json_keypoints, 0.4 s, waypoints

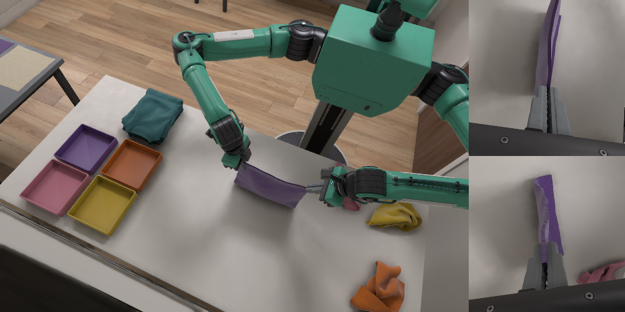R 534 -260 197, -11 27 -96, -99 0 11, 3. L 535 -24 230, -8 -54 -84, -100 -1 10, 2. Base. Camera 977 -132 1049, -47 -17 -86, -41 91 4
{"right": {"points": [547.1, -292.2, 312.1, 546.0, -259.7, 196.0, 522.9, -259.7, 198.5]}, "left": {"points": [543.8, 40.3, 331.1, 523.6, -24.0, 231.2, 545.8, -23.8, 229.0]}, "base": [0.0, 0.0, 0.000]}

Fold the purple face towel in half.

{"right": {"points": [593.4, -292.3, 275.8, 586.6, -259.2, 160.0, 563.0, -259.3, 163.8]}, "left": {"points": [591.8, 41.2, 295.3, 565.4, -23.4, 197.0, 588.2, -23.2, 193.4]}, "base": [0.1, 0.2, 0.000]}
